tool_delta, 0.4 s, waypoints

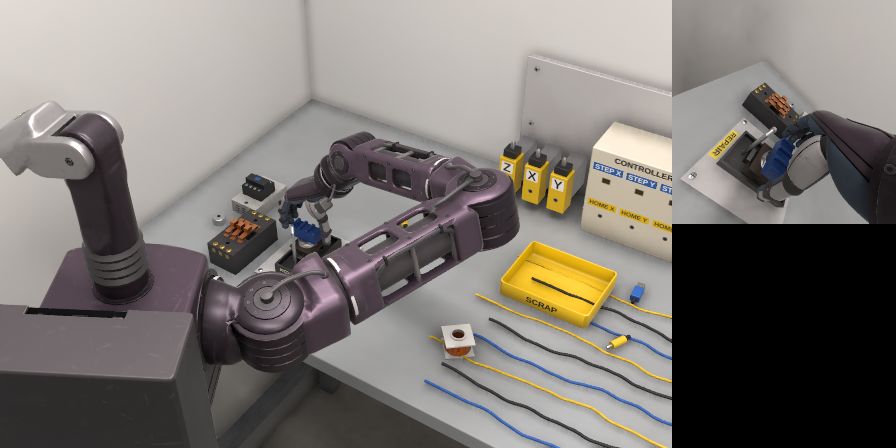R -90 972 1179, 0 100 0, -82 0 58, 68, tips 13 -1 105, 17 80 105, 3 80 105, -11 80 103, -24 81 89. Base. Camera 1042, -3 63 77, 100 4 0

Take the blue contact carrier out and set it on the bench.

R500500500500500500471t500516500i500486500m500486500r500488499l500485503
